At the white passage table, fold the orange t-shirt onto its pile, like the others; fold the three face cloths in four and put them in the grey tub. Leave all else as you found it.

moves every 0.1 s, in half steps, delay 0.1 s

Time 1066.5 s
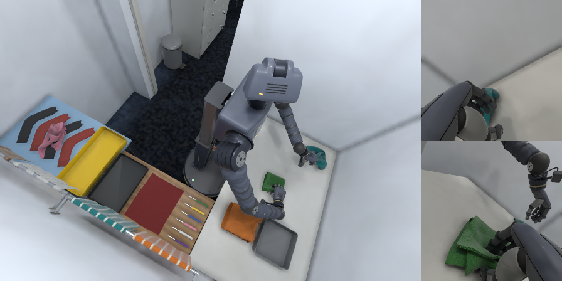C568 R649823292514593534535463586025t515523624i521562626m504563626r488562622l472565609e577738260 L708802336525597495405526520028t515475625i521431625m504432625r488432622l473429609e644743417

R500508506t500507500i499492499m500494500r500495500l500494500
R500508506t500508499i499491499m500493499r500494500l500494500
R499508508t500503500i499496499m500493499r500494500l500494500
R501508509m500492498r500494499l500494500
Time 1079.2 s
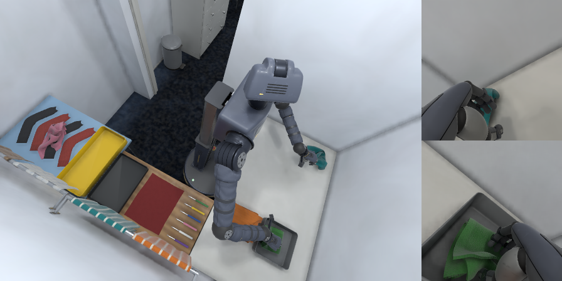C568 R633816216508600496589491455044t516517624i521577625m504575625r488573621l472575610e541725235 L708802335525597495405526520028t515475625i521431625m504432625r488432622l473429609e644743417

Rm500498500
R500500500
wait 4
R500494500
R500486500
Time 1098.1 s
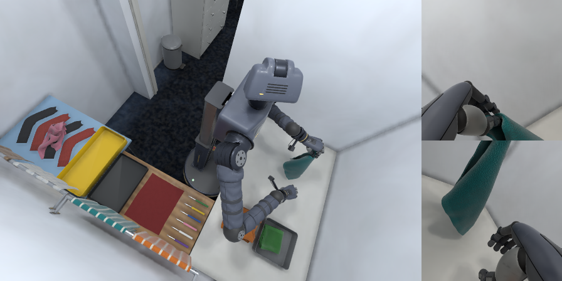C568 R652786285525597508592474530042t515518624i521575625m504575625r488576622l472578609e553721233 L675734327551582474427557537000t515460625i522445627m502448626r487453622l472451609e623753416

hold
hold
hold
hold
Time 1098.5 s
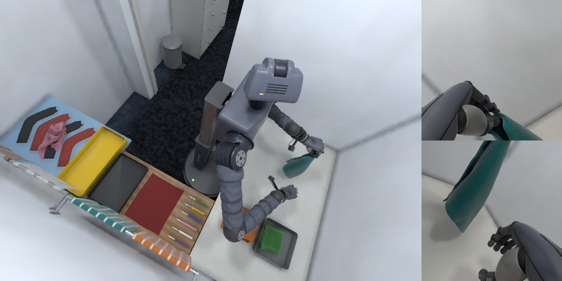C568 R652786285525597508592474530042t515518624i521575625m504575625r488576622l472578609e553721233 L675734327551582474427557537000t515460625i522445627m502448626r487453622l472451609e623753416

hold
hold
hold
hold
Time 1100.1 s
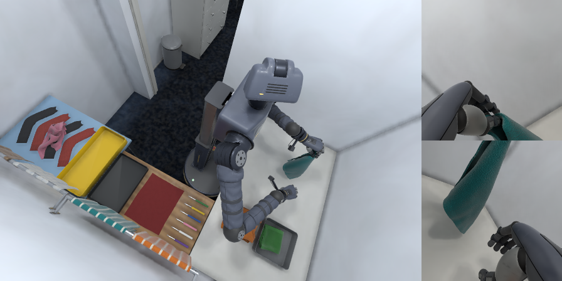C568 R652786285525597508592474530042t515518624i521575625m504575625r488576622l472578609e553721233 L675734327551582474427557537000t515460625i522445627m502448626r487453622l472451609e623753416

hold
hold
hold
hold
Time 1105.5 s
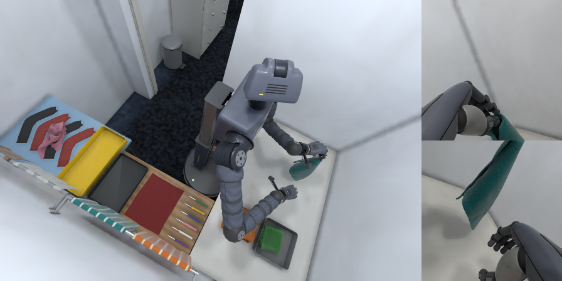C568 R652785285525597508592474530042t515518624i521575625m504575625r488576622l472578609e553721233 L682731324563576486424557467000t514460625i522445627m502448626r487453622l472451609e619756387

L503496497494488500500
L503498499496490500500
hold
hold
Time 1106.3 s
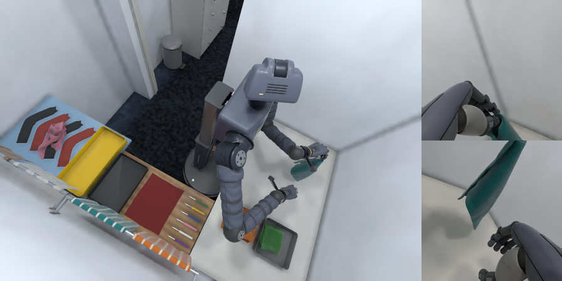C568 R651785285525597508592474530042t515518624i521575625m504575625r488576622l472578609e553721233 L683731323564576490428554457000t514460625i522445627m502447626r487453622l472451609e617755381

hold
hold
hold
hold
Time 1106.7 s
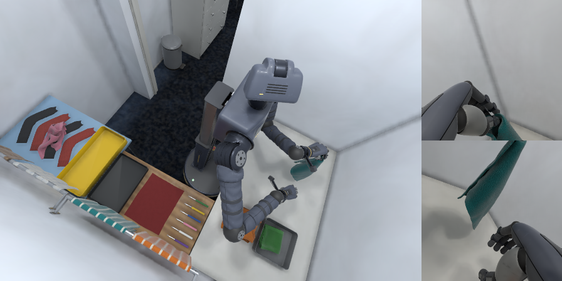C568 R651785285525597508592474530042t515518624i521575625m504575625r488576622l472578609e553721233 L683731323564576489428554457000t514460625i522445627m502447626r487453622l472451609e617755381

hold
hold
hold
R494500498504504500500t500504500i500496500m500495500r500495500l500495500
R489498494507508498500 L501500498500502500500
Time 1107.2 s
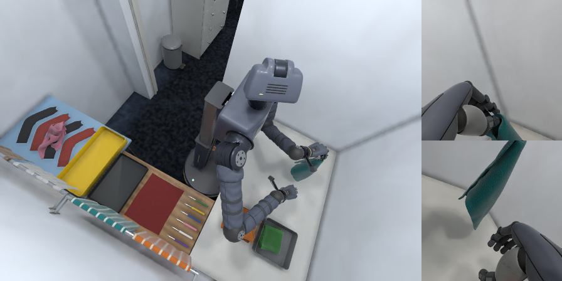C568 R651785285525597508592474530042t515518624i521575625m504575625r488576622l472578609e553721233 L683731323564576490428554457000t514460625i522445627m502447626r487453622l472451609e617755381

R482498491511510498500t500504500i500496500 L498498495502502501500
R476498489516514497500t500503500i500499500m500499500 L496498492504504501500
R473498488520518497500t500513497i500494499m500497499 L497498490504504501500
R471498487522520498500t500502500i500499500m500499500 L498498489504504501500e510496495
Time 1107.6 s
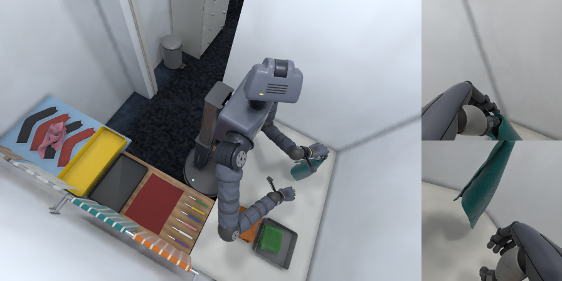C568 R648785284527595514593470520033t516523624i521571625m504570625r488571622l473573609e546723234 L683731322563577489427554459000t514460625i522445627m502447626r487453622l472451609e618755381

R470498489523520496500t500509498i500495499m500497499 L497500486506506502500e517494495
R472500490523520496500t499494502i500502501m500502501 L497500486506506502500e518494496
R474500488522520498500 L495500485505504504500e514494492
R476500489523520496500 L495498483505504504500
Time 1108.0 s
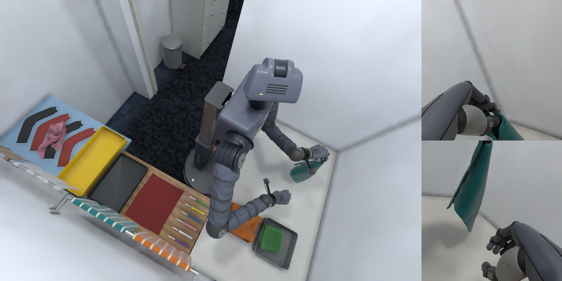C568 R642785281533591526594466500023t515530623i521567625m504568625r488571622l473573609e533727237 L682731319561578490424555464000t514460625i522445627m502448626r487453622l472451609e621754380

R479502492523520496500 L494498481504506501500e510494491
R481502493523520496500 L494500481504506501500e517494494
R485500494523520496500 L496500482506504502500e521492491
R489502496522520498500 L496500482506504502500e519490490
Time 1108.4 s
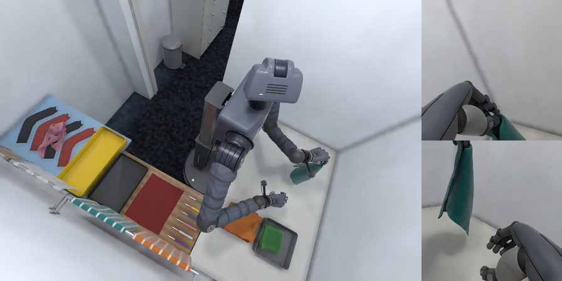C568 R637784280540584536592465479032t514524625i521570626m504570626r488571622l473573609e523731242 L681731315560580490422555469000t514460625i522445627m502448626r487453622l472451609e623752378

R492502497522520498500 L494498481506506502500e510492489
R494502498523520496500 L494498481505506504500e505494487
R496504499523520496500 L492500480504506501500e509494488
R498504499523520496500 L492500480504506501500e516492491
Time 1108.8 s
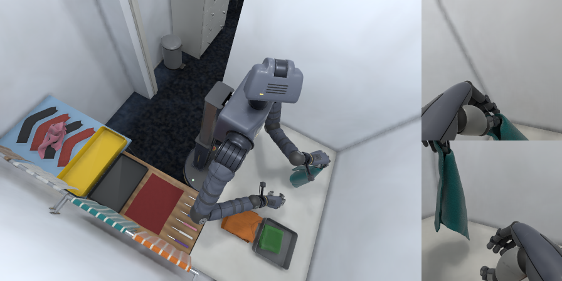C568 R636784279548576544586469460032t514524625i521570626m504571626r488571622l473573609e516736251 L680731311558581492420554475000t514460625i522445627m502448626r487453622l472451609e626751375

R497502501523520496500 L494500481504504501500e519490490
R499504502522520498500 L495498479504504501500e519488490
R500506500522520498500 L494498476504506501500e517488489
R498506499523522496500 L494498476504506501500e517488487
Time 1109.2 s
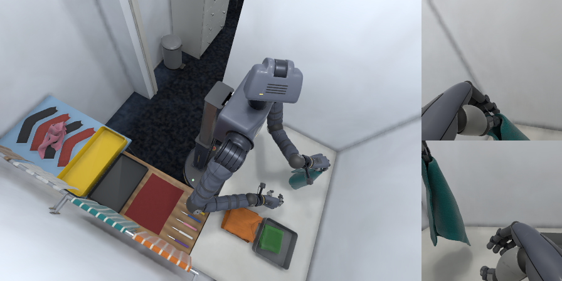C568 R636785279557566549578475442032t514524625i521570626m504571626r488571622l473573609e512742262 L678731306557582492419554479000t514460625i522445627m502448626r487453622l472451609e630748373

R497506501523522496500 L492500476504506500500e516488487
R499506504523520496500 L493500474504506500500e516486485
R499506504522520498500 L493500474504506501500e521482484
R499506502522520498500 L493498472504506501500e528478483
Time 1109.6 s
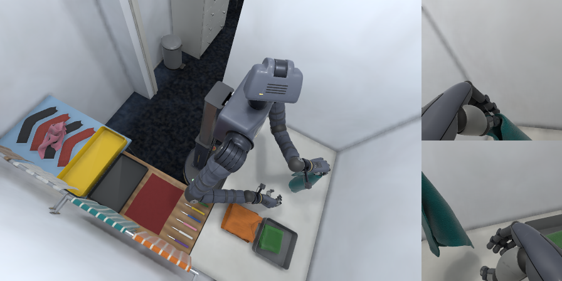C568 R636786279567555550567485427032t514524625i521570626m504571626r488571622l473573609e509747274 L677731300557582493418555485000t514459625i522445627m502448626r487453622l472451609e633746370

R501506503523520496500 L493500472506506502500e528476483
R500508504523520496500 L491500471506504502500e526474482
R500508506523520496500 L490498471504504501500e525474479
R500508506522520498500 L491498471504506501500e522474480
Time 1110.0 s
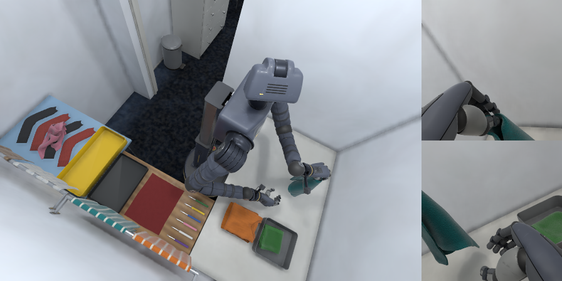C568 R636787280576545548554498416032t514524625i521570626m504571626r488571622l473573609e509751287 L675731294555583494417555490000t514459625i522445627m502448626r487453622l472451609e639740366

R500508506520518497500 L493500474504506501500e517478483
R502506505518516498500 L494500476502504501500e513482483
R502506505513512499500 L494500481502504501500e509486486
R501502503509508499500 L496498488e508486490
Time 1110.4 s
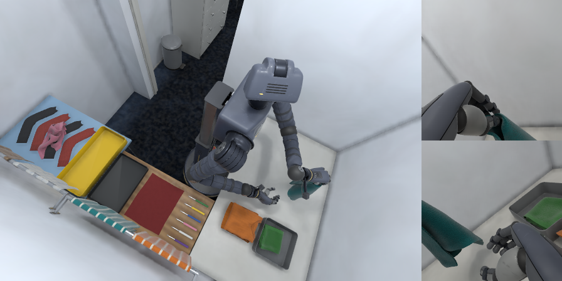C568 R636788281583536543542511410032t514524625i521570626m504571626r488571622l473573609e510753300 L673731288555583494416554494000t514459625i522445627m502448626r487453622l472451609e643735362

R501500503504504500500 L498498493e507492494
R499500502
hold
hold
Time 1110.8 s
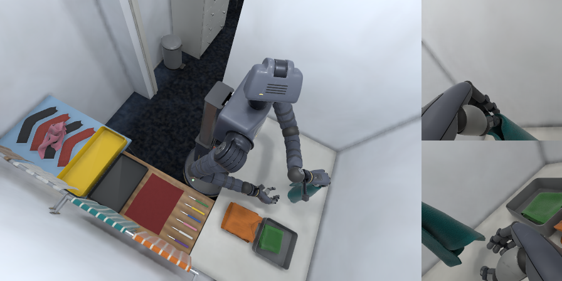C568 R637789281585534541539514409032t514524625i521570626m504571626r488571622l473573609e511753304 L673731286554584494416554495000t514459625i522445627m502448626r487453622l472451609e645734361

hold
hold
hold
hold
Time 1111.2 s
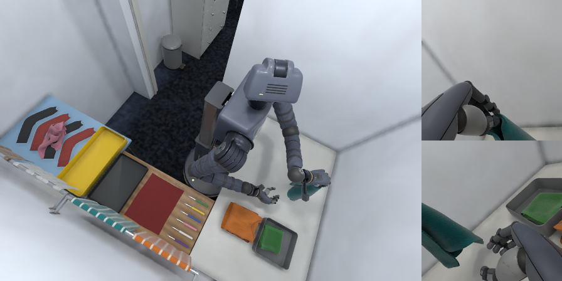C568 R636788281585534541539514409032t514524625i521570626m504571626r488571622l473573609e511753304 L673731286554584494416554495000t514459625i522445627m502448626r487453622l472451609e645734361

hold
hold
hold
hold
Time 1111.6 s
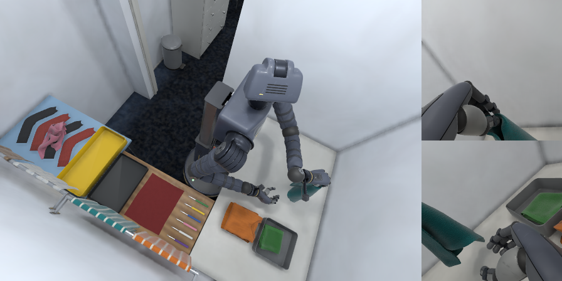C568 R636788281585534541539514409032t514524625i521570626m504571626r488571622l473573609e511753304 L673731286554584494416554495000t514459625i522445627m502448626r487453622l472451609e645734361

hold
hold
hold
hold
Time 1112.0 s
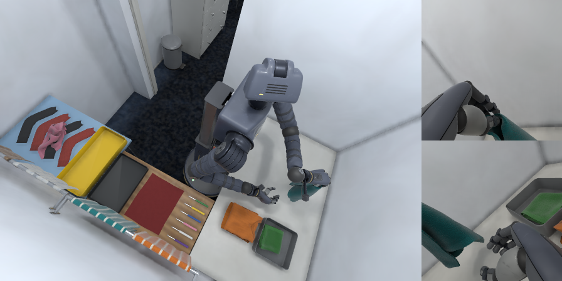C568 R636788281585534541539514409032t514524625i521570626m504571626r488571622l473573609e511753304 L673731286554584494416554495000t514459625i522445627m502448626r487453622l472451609e645734361

hold
hold
hold
hold
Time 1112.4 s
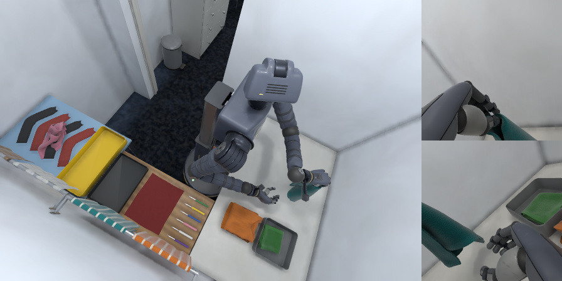C568 R636788281585534541539514409032t514524625i521570626m504571626r488571622l473573609e511753304 L673731286554584494416554495000t514459625i522445627m502448626r487453622l472451609e645734361

hold
hold
hold
hold
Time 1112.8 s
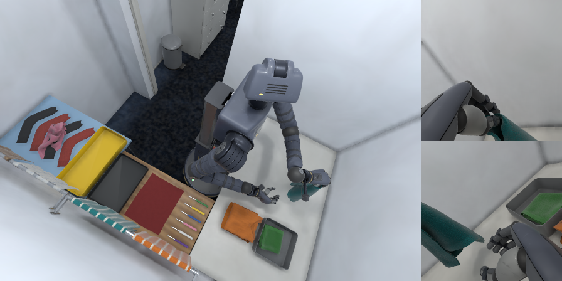C568 R636788281585534541539514409032t514524625i521570626m504571626r488571622l473573609e511753304 L673731286554584494416554495000t514459625i522445627m502448626r487453622l472451609e645734361

hold
hold
hold
hold
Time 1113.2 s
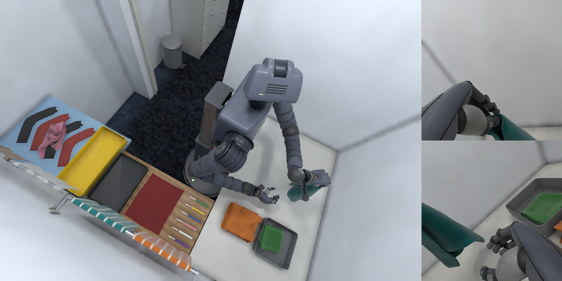C568 R636788281585534541539514409032t514524625i521570626m504571626r488571622l473573609e511753304 L673731286554584494416554495000t514459625i522445627m502448626r487453622l472451609e645734361

hold
hold
hold
R502500501
R505502504501500498500
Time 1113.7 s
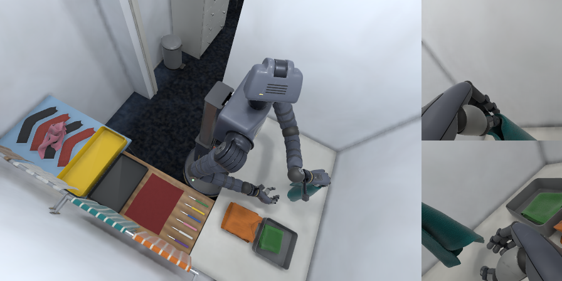C568 R636788281585534541539514409032t514524625i521570626m504571626r488571622l473573609e511753304 L673731286554584494416554495000t514459625i522445627m502448626r487453622l472451609e645734361

R509504505501502496500
R514506507502502494500
R519508511501500492500
R525510513502500490500
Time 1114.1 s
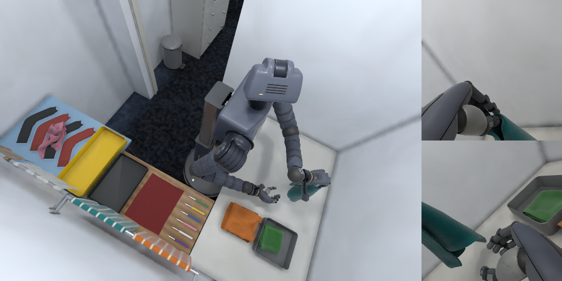C568 R639789283586530541538514409032t514524625i521570626m504571626r488571622l473573609e513754305 L673731286554584494416554495000t514459625i522445627m502448626r487453622l472451609e645734361

R527512514504502489500
R527512514504502489500
R529510515502502490500
R529510515502502490500
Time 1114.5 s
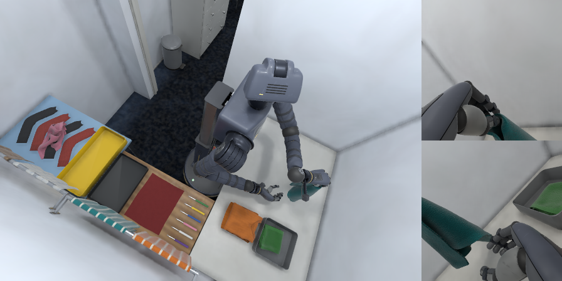C568 R645792286589522541539513409032t514524625i521570626m504571626r488571622l473573609e519756307 L673731286554584494416554495000t514459625i522445627m502448626r487453622l472451609e645734361

R528510517502500490500
R529512515503500492500
R529510513
R529510513501502496500
